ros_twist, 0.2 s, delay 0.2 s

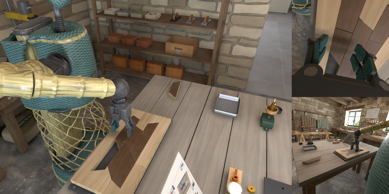R 523 -355 73, 1 0 -100, 99 -15 1, 71. Camera 841 -1050 800, -23 78 -58, 96 27 -1

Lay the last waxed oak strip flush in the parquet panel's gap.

twist: {linear: {x: 0.091, y: 0.253, z: 0.023}, angular: {x: 0.02, y: 0.02, z: 0.08}}
gripper: {position: 0.071}
